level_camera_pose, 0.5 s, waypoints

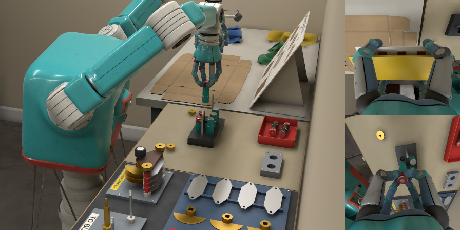R 113 577 1447, 0 100 0, 32 0 -95, 15, tips 0 -13 123, 14 0 123, 0 15 123, -15 0 123. L 145 533 1695, 0 100 0, 47 0 -88, 101, tips 0 60 123, 59 0 124, 0 -55 123, -54 0 124. Base. Camera 1536, 1 43 90, 100 -1 0
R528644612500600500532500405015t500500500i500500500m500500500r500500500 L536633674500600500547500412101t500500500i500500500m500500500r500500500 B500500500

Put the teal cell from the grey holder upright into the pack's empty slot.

R528654611500600500532500405000t500512493i482500489m500482490r518500490 L536633674500600500547500412086t499491501i489498501m495516500r515498500
